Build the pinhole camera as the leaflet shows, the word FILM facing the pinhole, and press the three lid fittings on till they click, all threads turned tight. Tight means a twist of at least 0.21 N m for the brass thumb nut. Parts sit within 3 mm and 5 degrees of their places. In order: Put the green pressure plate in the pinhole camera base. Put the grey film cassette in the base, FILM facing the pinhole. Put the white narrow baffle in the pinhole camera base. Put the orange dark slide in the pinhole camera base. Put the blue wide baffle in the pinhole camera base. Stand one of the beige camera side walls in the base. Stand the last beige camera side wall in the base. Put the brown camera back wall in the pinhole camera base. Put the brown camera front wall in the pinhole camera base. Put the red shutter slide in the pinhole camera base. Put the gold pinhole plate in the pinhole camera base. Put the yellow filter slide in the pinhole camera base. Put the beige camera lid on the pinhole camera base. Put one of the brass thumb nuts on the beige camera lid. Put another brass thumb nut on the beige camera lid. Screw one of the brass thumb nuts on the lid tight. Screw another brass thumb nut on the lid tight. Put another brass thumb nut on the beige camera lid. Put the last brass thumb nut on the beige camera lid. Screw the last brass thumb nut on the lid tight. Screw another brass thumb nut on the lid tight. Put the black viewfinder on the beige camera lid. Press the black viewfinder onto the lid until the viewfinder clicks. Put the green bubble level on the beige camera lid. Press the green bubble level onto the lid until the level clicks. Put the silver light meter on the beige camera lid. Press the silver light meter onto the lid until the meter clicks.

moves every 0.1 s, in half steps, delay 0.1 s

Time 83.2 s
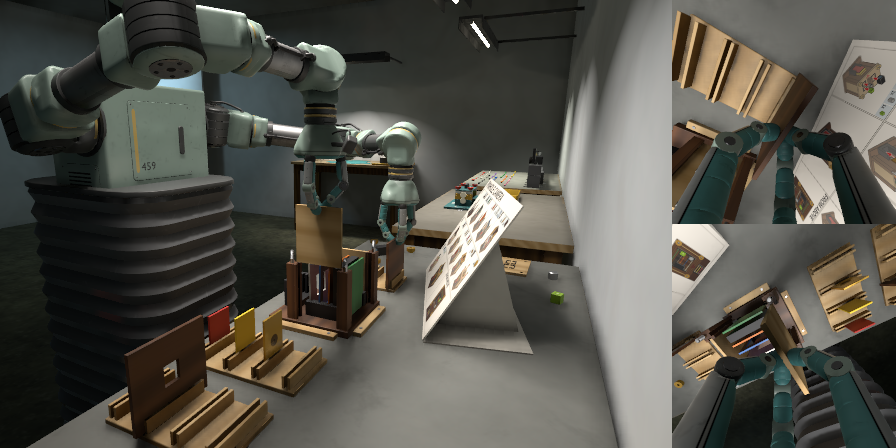C513 R493536446499600497400499491001t500492645i510506646m495501645e443471399 L540567506500600500584500555001t500507645i511494646m495498645e504510567

Lm523512481
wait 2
R496502498497500500500
R496508498
R494512500
R497512500
R497508500
hold
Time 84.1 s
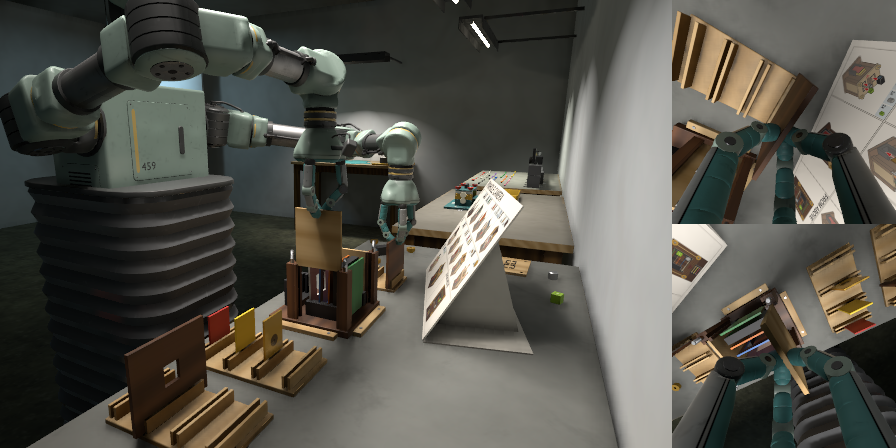C513 R493538446499600496400499491001t500492645i510506646m495501645e444472399 L540567506500600500584500555001t500507645i511494646m495498645e504510567

hold
hold
R496510498
R496526498
R496550498
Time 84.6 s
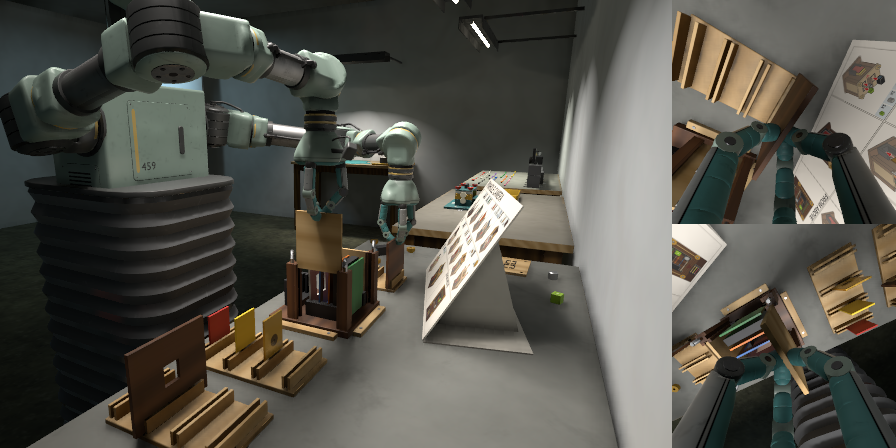C513 R493540446499600496400499491001t500492645i510506646m495501645e444472399 L540567506500600500584500555001t500507645i511494646m495498645e504510567

R494566500
R494578500
R496580501501500499500
R496580501
R496576501
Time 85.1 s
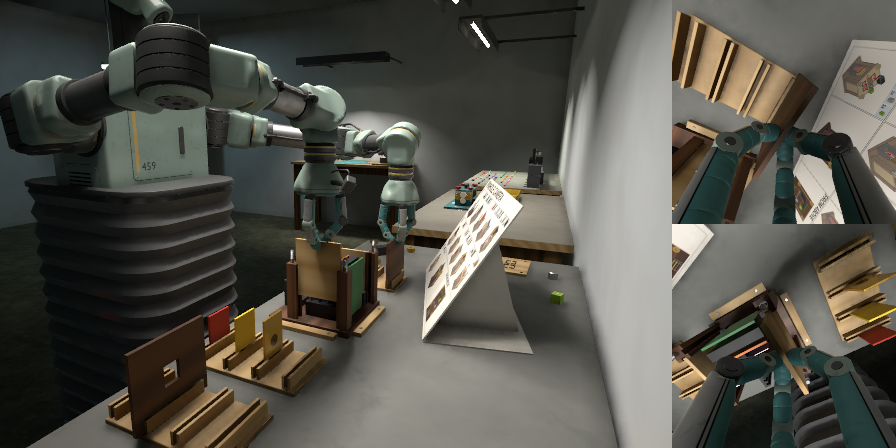C513 R493555447499600496400499491001t500492645i510506646m495501645e446481398 L540567506500600500584500555001t500507645i511494646m495498645e504510567

R494562500
R494542500t500513492i480488487m518491487
R494522500t500505497i493496496m507497496
Rt500499500i500501500m499500500
Rt500498500i501501500m498501500
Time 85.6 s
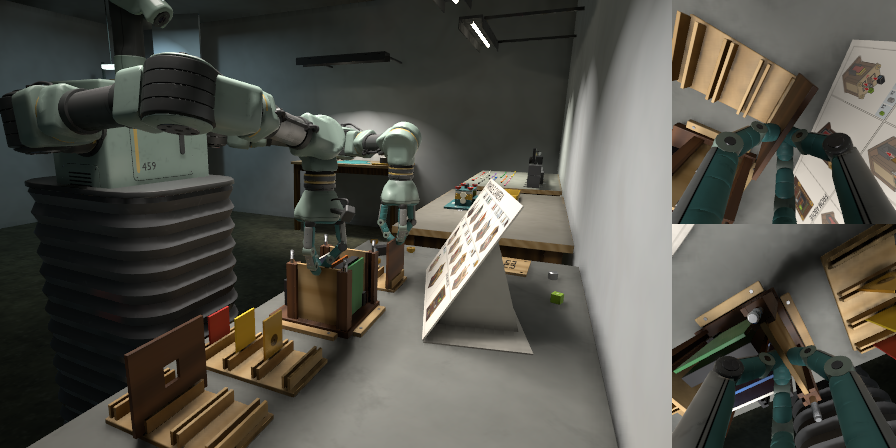C513 R493566447499600496400499491003t500491645i511506646m494501645e447490398 L540567506500600500584500555001t500507645i511494646m495498645e504510567

Rt500497500i502502500m497502500
Rt500497500i503502500m497503500
Rt500493501i507504500m490508501
R499496499t500493501i505504500
Rt500494501i502502500
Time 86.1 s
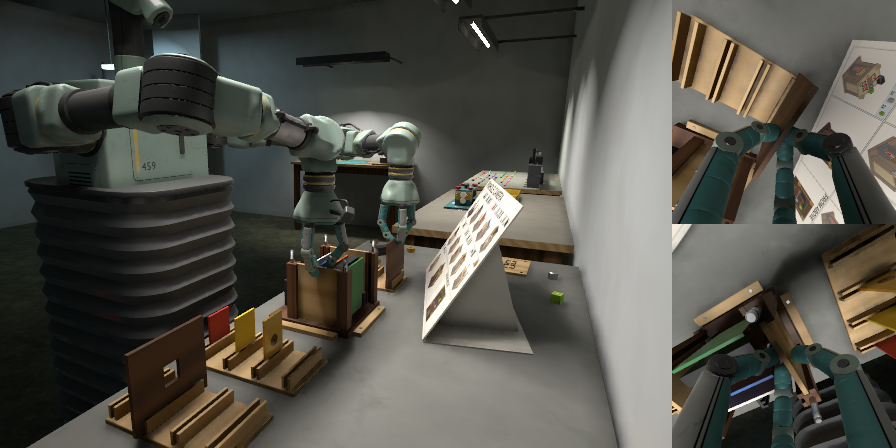C513 R493566447499600496400499491016t500484646i517509647m488506645e447490398 L540567506500600500584500555001t500507645i511494646m495498645e504510567

hold
hold
Rt500499500
Rm500501500
hold
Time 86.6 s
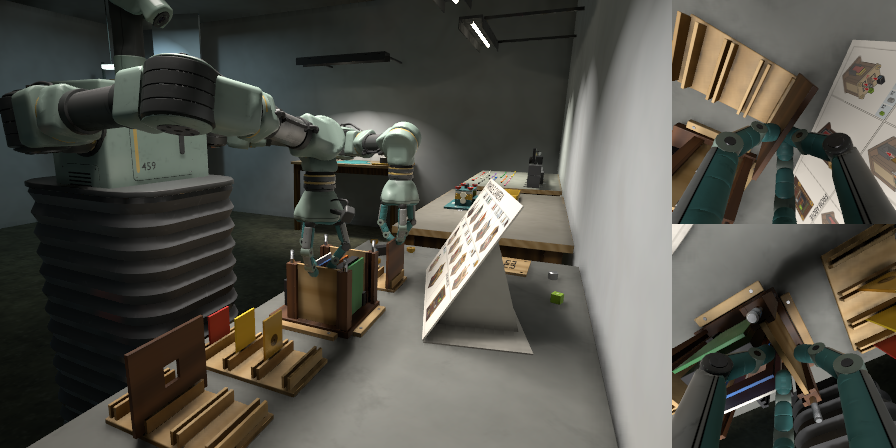C513 R493566447499600496400499491024t500480646i517510647m482509646e447490398 L540567506500600500584500555001t500507645i511494646m495498645e504510567

hold
R496480498 L497480500
R493464496500502500500t500498500i502501500m498501500 L496462496
R481446474500516500500 L496438481
R463440449501532499500 L491424462
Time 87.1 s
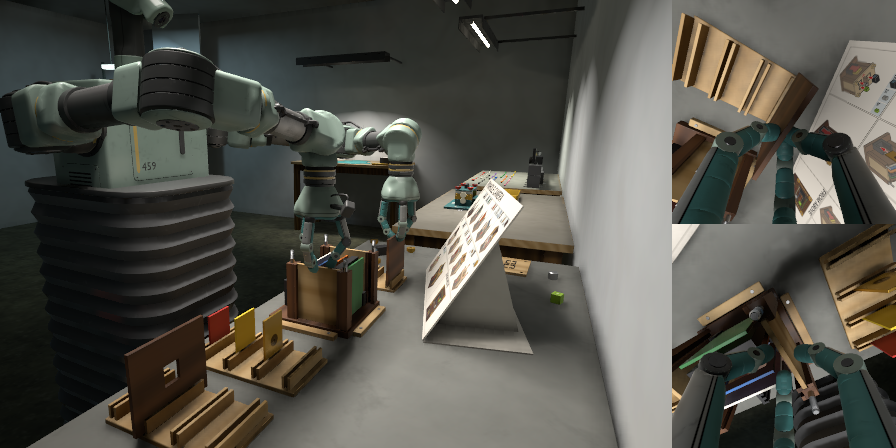C513 R493563446499600496400499491026t500479646i518511647m482511646e447488397 L540564506500600500584500555001t500507645i511494646m495498645e504509567

R441442413501554499500 L490414430
R423452388503566497500 L485412405
R411464373501574499500 L482412390
R405472369501574499500 L478412389
R404478371501574499500 L472412394e508452394
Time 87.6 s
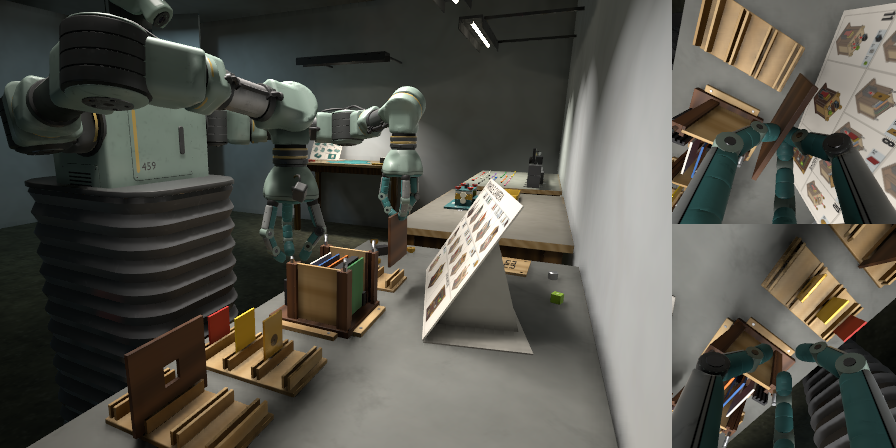C513 R479553426499600498405500532029t500478646i519511647m481511646e433483380 L538547489500600500584500555001t500507645i511494646m495498645e507499555

R404484371501574499500 L464412397
R402492372501574499500 L451416401
R402498372500576500500 L438424402
R402510372500580500500 L418444407
R408522375500584500500 L407470412
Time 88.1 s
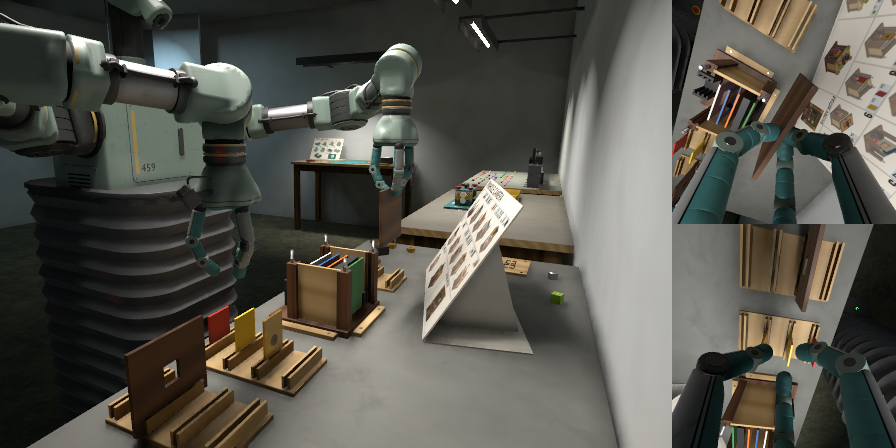C513 R459551399500600499437501577029t500478646i519511647m481511646e404484361 L530530468500600500584500555001t500507645i511494646m495498645e508488535

R424538396501584499500 L408504430
R445546420501578499500 L424530451
R466544452500562500500 L453546476
R485534475500542500500 L479546492
R496518493499522501500 L496532501
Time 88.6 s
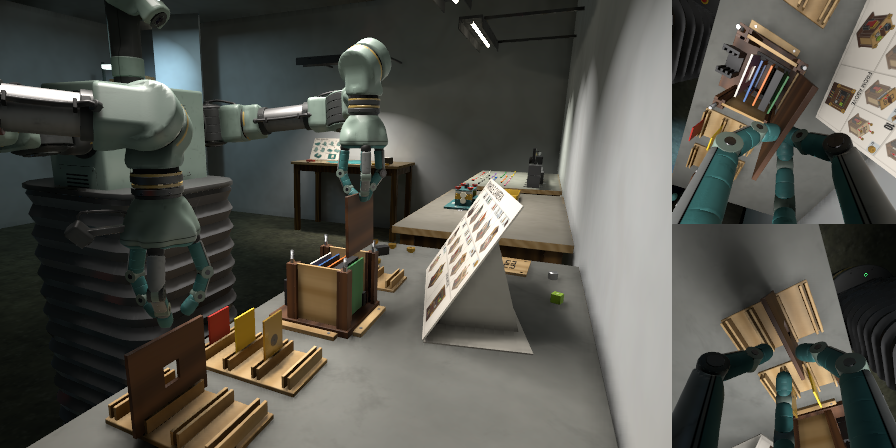C513 R446559379500600500487500599029t500478646i519511647m481511646e381492353 L514533454500600500584500555001t500507645i511494646m495498645e506490523

hold
hold
R497498503500500500500 L497496503500500500500
hold
hold
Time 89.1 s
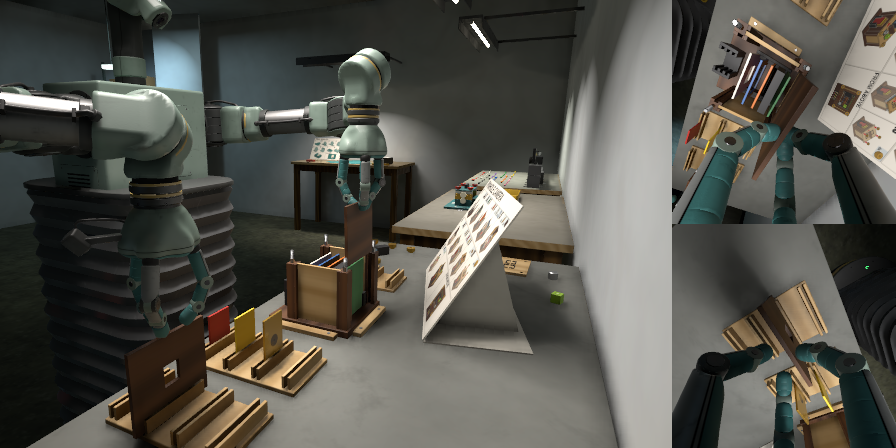C513 R446561378500600500494500600029t500478646i519511647m481511646e380494353 L514536454500600500584500555001t500507645i511494646m495498645e507493523

R500496503
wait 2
R498496504 L500498506
R500496506 L500498508
R501496507
hold
